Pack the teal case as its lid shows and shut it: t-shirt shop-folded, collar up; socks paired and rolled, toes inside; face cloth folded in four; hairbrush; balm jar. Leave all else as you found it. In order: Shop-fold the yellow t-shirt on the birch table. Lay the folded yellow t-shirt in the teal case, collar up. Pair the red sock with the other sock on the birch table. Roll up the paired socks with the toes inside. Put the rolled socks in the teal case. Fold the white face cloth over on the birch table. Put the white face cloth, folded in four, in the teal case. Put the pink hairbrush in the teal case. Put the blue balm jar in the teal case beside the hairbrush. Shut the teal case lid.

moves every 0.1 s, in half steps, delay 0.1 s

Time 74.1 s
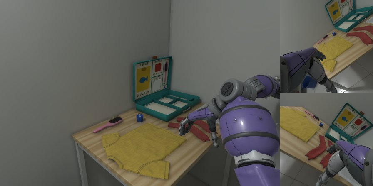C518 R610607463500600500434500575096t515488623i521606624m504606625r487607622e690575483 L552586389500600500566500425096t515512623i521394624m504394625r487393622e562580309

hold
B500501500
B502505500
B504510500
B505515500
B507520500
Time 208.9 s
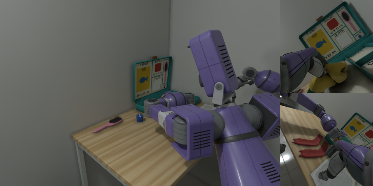C518 R629603502500600500405500532061t515509625i521585626m504585625r487586622e709584460 L546619556456577546553564445000t511452620i522443626m503441627r487450622e517596478

L514516485494502495500
L513516487494502495500
L513516488494502495500
L513516488494502495500
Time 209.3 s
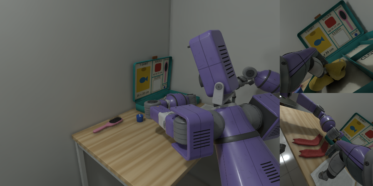C518 R629603502500600500405500532061t515509625i521585626m504585625r487586622e709584460 L549623552459580544555560442000t511452620i522443626m503441627r487450622e517598478

L512514490496500496500
L509512491496500496500
L509510491496502496500e500498500
L505506494
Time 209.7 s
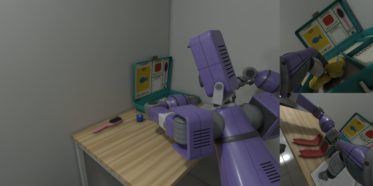C518 R629603502500600500405500532061t515509625i521585626m504585625r487586622e709584460 L552626550463583541556556439000t511452620i522443626m503441627r487450622e518600478

hold
hold
hold
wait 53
L501502498496500498500t508476487i497522490
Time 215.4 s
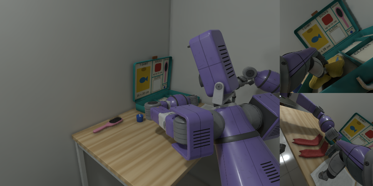C518 R629603502500600500405500532061t515509625i521585626m504585625r487586622e709584460 L552627549464584540556554438000t511452620i522443626m503441627r487450622e518600477

L504502496494502495500t507487494i498515494m501510495r500498500
L504502496493502492500t505504502i498504498m500504498r500493500
L503500495492502494500t504512503i498499499m500502498r500493499
L502500496494502495500t504517504i498495499m501498498r500492499
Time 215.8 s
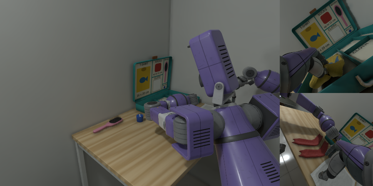C518 R629603502500600500405500532061t515509625i521585626m504585625r487586622e709584460 L553628548467587537558549435000t512455622i522443626m503441627r487445622e517600477

L503500499496502496500t503511503i498498500m501499499r500497500
L503498499496502496500t501510501i499494500m500494500r500494500
L501496498494502495500t500502500i500497500m500497500r500496500
L501496498494502495500t500504499i501494500m500494500r500493500
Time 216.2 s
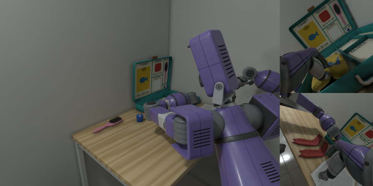C518 R629603502500600500405500532061t515509625i521585626m504585625r487586622e709584460 L554627548472590533559544432018t515471625i521437625m504437625r487437621e516600477

L501496498494502495500t500500499i500498500m500498500r500497500
L501496498494502495500t500506500i500494500m500493500r500493500
L501494498494504495500t500502500i500498500m500497500r500498500
L502488496492506494500t500506500i500494500m500494500r500495500
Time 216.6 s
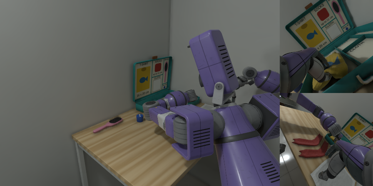C518 R629603502500600500405500532061t515509625i521585626m504585625r487586622e709584460 L554627547475592530559539429027t515474624i521433625m504432625r487431621e516599477

L503478495490508493500t500503500i500497500m500498500r500498500
L504468493488512492500t500505500i500495500m500496500r500495500
L505460489488514492500t500503500i500498500m500498500r500497500
L505460489490512493500t500503500i500498500m500497500r500497500e487474498
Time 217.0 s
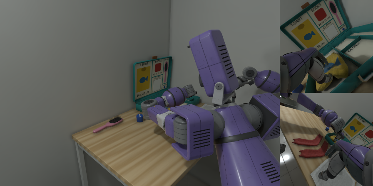C518 R629603502500600500405500532061t515509625i521585626m504585625r487586622e709584460 L555621546482595524555530422036t515478624i521428625m504428625r487427621e514597476

L505464489492510494500i500499500e489472499
L503468490494508495500m500499500e490480497
L501470489496508496500
L499472488495508497500
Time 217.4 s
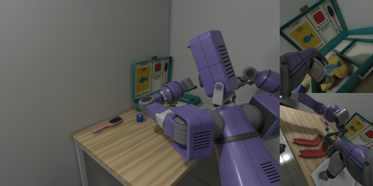C518 R629603502500600500405500532061t515509625i521585626m504585625r487586622e709584460 L556614543488597520551523417039t515480624i521426625m504426625r487425621e511592476

L497474487495508497500
L497476487496506498500
L497476487496506498500
L497478487496506498500e489482495
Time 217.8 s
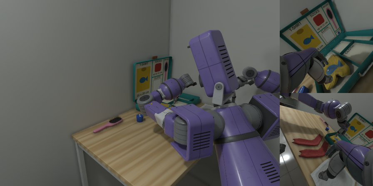C518 R629603502500600500405500532061t515509625i521585626m504585625r487586622e709584460 L556608540491598518546520414039t515481624i521426625m504426625r487425621e509590475

L497480487496506498500e487478494
L497488492
hold
hold
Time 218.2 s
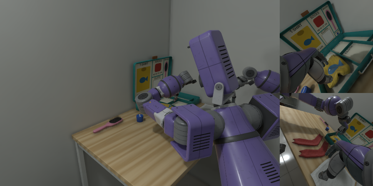C518 R629603502500600500405500532061t515509625i521585626m504585625r487586622e709584460 L555605538492598516543518412039t515481624i521426625m504426625r487425621e507586474

L499502502498508499500i500499500
L498502504496516498500t500501500m500499500r500499500
L496502504496518500500i500499500
L495500506497518501500t500502500i500499500m500499500
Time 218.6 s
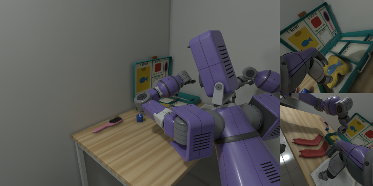C518 R629603502500600500405500532061t515509625i521585626m504585625r487586622e709584460 L555605539494599514535516408041t515481624i521425625m504425625r487424621e505587473

L497502505498520499500t500501500i500499500m500499500
L497504505498522499500t500501500i500498500m500499500r500499500
L496504504496522500500t500501500i500499500m500499500
L496504504496522500500t500502500i500499500m500498500r500498500
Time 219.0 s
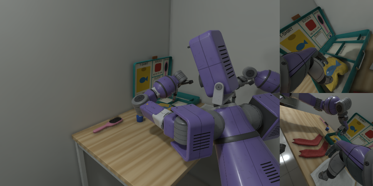C518 R629603502500600500405500532061t515509625i521585626m504585625r487586622e709584460 L554606540496599513520513403043t515482624i521424625m504424625r487424621e502588471

L495506506496524498500i500499500m500499500
L495508506496526498500t500502500i500498500m500499500r500498500
L496508507496526500500m500499500
L496508509496526500500t500502500i500498500m500498500r500498500e486504488
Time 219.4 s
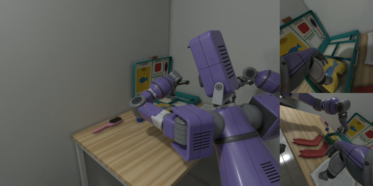C518 R629603502500600500405500532061t515509625i521585626m504585625r487586622e709584460 L554607541498599511504511401047t515484624i521422625m504423625r487422621e499590469

L496510509496528498500t500501500i500499500e486504488
R500500500 L494512508496528498500t500502500i500499500m500498500
L494512508496528500500i500499500m500499500
L496512509496530500500t500502500i500498500m500498500r500498500
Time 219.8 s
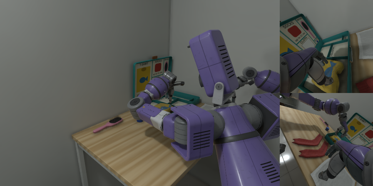C518 R629603502500600500405500532061t515509625i521585626m504585625r487586622e709584460 L553609543501600508484508402050t515486624i521421625m504420625r487420621e497591467

L496514509496532500500m500499500
L495516511497530501500t500502500i500498500m500498500r500498500
L496518512497530501500m500499500
L496520512497530501500t500502500i500498500m500498500r500498500
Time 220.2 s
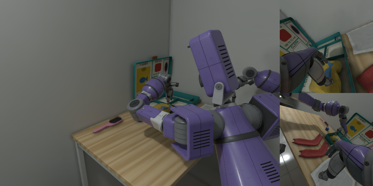C518 R629603502500600500405500532061t515509625i521585626m504585625r487586622e709584460 L552613545501600504461505408054t515488624i521419625m504419625r487418621e497593467

L496522512497528501500
L495524511497528501500t500502500i500498500m500498500
L495526511496528503500
L497526510499526502500r501498500
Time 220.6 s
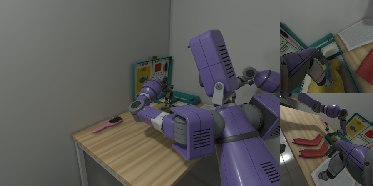C518 R629603502500600500405500532061t515509625i521585626m504585625r487586622e709584460 L551618547501600501440502420058t514490624i521417625m504416625r487417621e499596469

L499526506499524502500i500499500m500499500
L498526504497522501500r500499500
L499526502497514501500
L500526500
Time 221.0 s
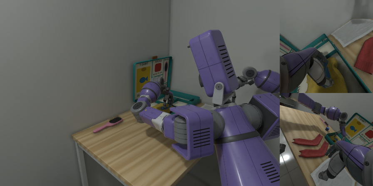C518 R629603502500600500405500532061t515509625i521585626m504585625r487586622e709584460 L551624548500600500429500430059t514490624i521416625m504416625r487415621e502598470

L500528500
L500528500
L500528500e496510496
L498526499e494508495
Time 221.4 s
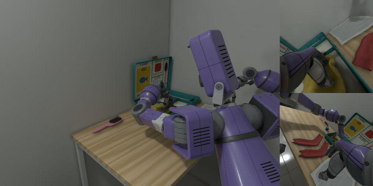C518 R629603502500600500405500532061t515509625i521585626m504585625r487586622e709584460 L551630548500600500429500430059t514490624i521416625m504416625r487415621e501601469

L500518500
hold
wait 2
L500502500
L500506500
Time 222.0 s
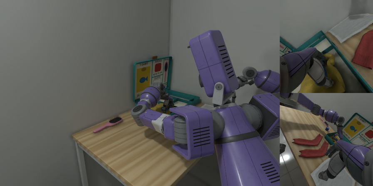C518 R629603502500600500405500532061t515509625i521585626m504585625r487586622e709584460 L551632548500600500429500430060t515490624i521416625m504416625r487415621e501602469

L500508500
L500508500i499500500
Lt501501500
hold
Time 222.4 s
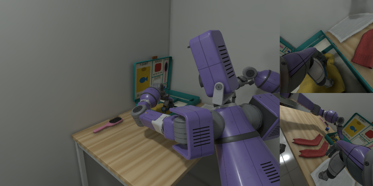C518 R629603502500600500405500532061t515509625i521585626m504585625r487586622e709584460 L551633548500600500429500430060t515490624i521416625m504416625r487415621e501603469

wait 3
Li501500500
Lt500504500i501497500m500497500r500497500
Lm500496500
L502502501t500504500i500497500m500496500
Lt501507500i500494500m500494500r500496500
Li500494500
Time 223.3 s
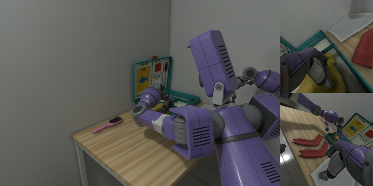C518 R629603502500600500405500532061t515509625i521585626m504585625r487586622e709584460 L551633548500600500429500430067t515494624i521413625m504412625r487412621e501603469

Lt500505500i500495500m500496500
Lt500506500i500494500m500495500r500497500
Lt500506500m500495500r500497500
Lt500506499i500494499m501493500r500495500
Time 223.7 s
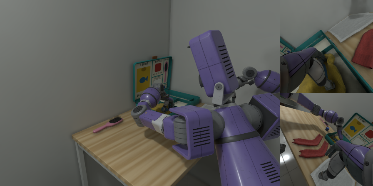C518 R629603502500600500405500532061t515509625i521585626m504585625r487586622e709584460 L551633548500600500429500430081t515501624i521405625m504406625r487408621e501603469

Lt500505499i500495499m501494500r500496500
Lt500507499i500494499m500493500r500494500
Lm500497500
Lt500503500i500501501m499501500
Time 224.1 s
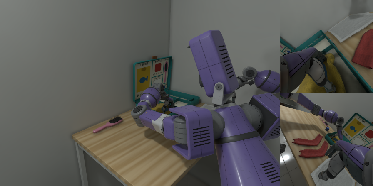C518 R629603502500600500405500532061t515509625i521585626m504585625r487586622e709584460 L551633548500600500429500430093t515507624i521399625m505399625r487403622e501603469

Li500503501m500503500
Lt500496501i500504501m500501500r500502500
Lt500489502i500505501m500501500r500505500
Lt500484503i500508502m500502501
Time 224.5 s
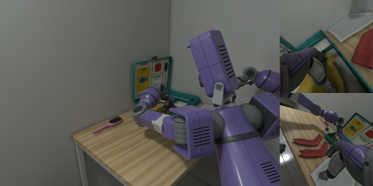C518 R629603502500600500405500532061t515509625i521585626m504585625r487586622e709584460 L551634548500600500429500430092t515508624i521401625m504400625r487402622e501603469

Lt500485502i500508501m500503500
Lt500492501i500505500m500502500
Lt500500499i500500499r500501500
Lt500503499r500502500
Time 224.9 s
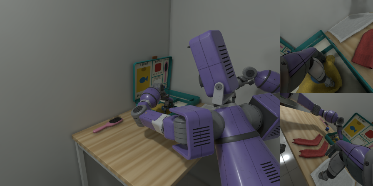C518 R629603502500600500405500532061t515509625i521585626m504585625r487586622e709584460 L551633548500600500429500430073t515494626i521409627m504403625r487405622e501603469

Lt500504499r500503500
Lr500503500
Lt500503499
hold
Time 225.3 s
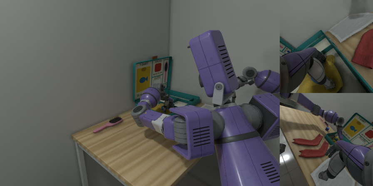C518 R629603502500600500405500532061t515509625i521585626m504585625r487586622e709584460 L551633548500600500429500430078t515498625i521407626m504403625r487408621e501603469

L500498500
L500486500t500502500i500498500r500498500
L502474501t500504500i500496500m500499500r500495500
L502468501t500505500i500495500r500493500
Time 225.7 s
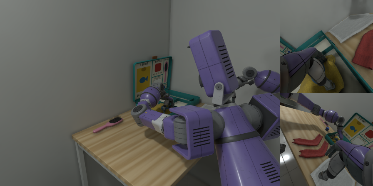C518 R629603502500600500405500532061t515509625i521585626m504585625r487586622e709584460 L551631548500600500429500430081t515500625i521406626m504403625r487407622e501602469

L500468500
L497466501i500499500
L500466500t500497500i500502500m500502500r500502500
L500468500500494500500t500496501i500501500m500501500
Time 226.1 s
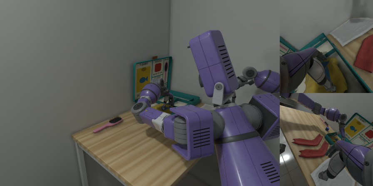C518 R629603502500600500405500532061t515509625i521585626m504585625r487586622e709584460 L551624548500600500429500430088t515505625i521402626m504402625r487402622e502598470

L500468500500486500500t500486501i500506501m500504500r500505500
L498470499500482500500t500497500i500503500m500504500
L499472497500482500500m500505500r500505500
L499474497502482501500t500502499i500501499m500504500
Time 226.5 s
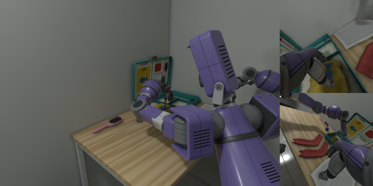C518 R629603502500600500405500532061t515509625i521585626m504585625r487586622e709584460 L551617548500600500437500422075t515497625i521406626m504407625r487407621e501594470

L501478498500482500500i500502499m500505500r500505500
L501482498500484500500t500498500i500503500r500503500
L501484498500486500500t500497500i500505500m500504500r500504500
L498486499500488500500t500497500i500505500e496484498
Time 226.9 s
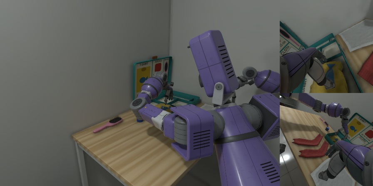C518 R629603502500600500405500532061t515509625i521585626m504585625r487586622e709584460 L551613548500600500447500415071t515497625i521409625m504412625r487412621e500593470

L498490499500490500500t500497500i500504500
L498494499500494500500t500499500i500501500
Lt500493500i500504500m500503500
L500500500t500499500i500501500m500501500
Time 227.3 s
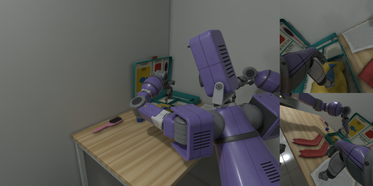C518 R629603502500600500405500532061t515509625i521585626m504585625r487586622e709584460 L550611548500600500452500412065t515493625i521414625m504414625r487414621e500590469

Lt500496500i500503500m500502500
Lt500502500i500499500m500499500 B499500501
B492496505
B479491511
B465485519
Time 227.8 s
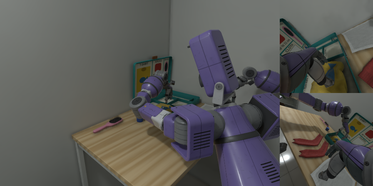C518 R629603501500600500405500531061t515509625i521585626m504585625r487586622e710584459 L550612547500600500452500412061t515491625i521415625m504415625r487414621e500590468

B455480525
B449476528
B446475530
B448476529
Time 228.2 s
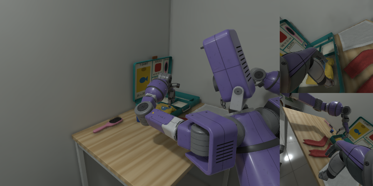C518 R636603486500600500403500524061t515509625i521585626m504585625r487586622e721584450 L554611525500600500459500409062t515492625i521415625m504415625r487414621e512590439

B453479526
B462483521
B473488516
B488494508
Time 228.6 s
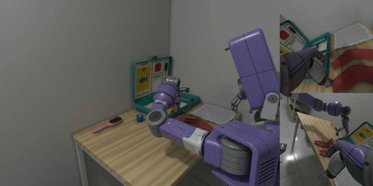C518 R643602473500600500401500516061t515509625i521585626m504585625r487586622e730584444 L559611506500600500466500406062t515492625i521415625m504415625r487414621e521590419

hold
hold
hold
hold
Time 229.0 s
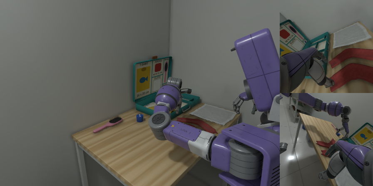C518 R643603472500600500401500516061t515509625i521585626m504585625r487586622e730584444 L558612505500600500467500406062t515492625i521415625m504415625r487414621e522590419

hold
hold
R485502508500496500500t500501500i500499500m500499500r500499500 L505502507i500501500m500501500r500501500
R470504514500490500500t500502500i500498500m500498500r500498500 L513504511t500498500i500502500r500503500
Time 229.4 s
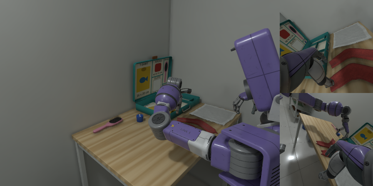C518 R644603472500600500401500516061t515509625i521585626m504585625r487586622e730584444 L559611504500600500467500406062t515492625i521415625m504415625r487414621e522590419

R464506518499488502500t500505500 L515508514t501488499i500507500m500504499
R464508518499486502500t500501500m500498500r500498500 L514510516503500499500t500497500i500503500m500504500r500503500
R463510520501486503500t500504500i500497500m500498500r500498500 L514510516t500499500i500502500m500502500
R462512519502486501500t501512499i500493500m500496500r500497500 L516510517t500494499i500505499m500504500r500503500
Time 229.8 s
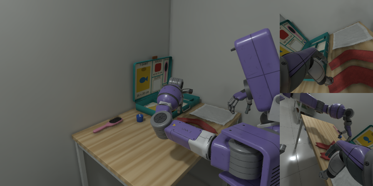C518 R636604476499600499400499506056t515512625i521583626m504583625r487583622e724581453 L562613508500600501467501406052t516486625i521420625m504418625r487417622e525591421

R459514520502484501500t500500499i500499500m500499500 L516512517t499500500i500501500m499500500
R459518520499484502500t500507499i500495499m500496499r500496500 L516516517503502499500t500494499i500504500m500502500r500504500
R457520519499484502500t499497500i500499500m500497500 L518518518t500501500i500500501m500502500r500502500
R455522518501482503500t500501500i500498500 L520518519t500495500i500503500m500502500r500504500
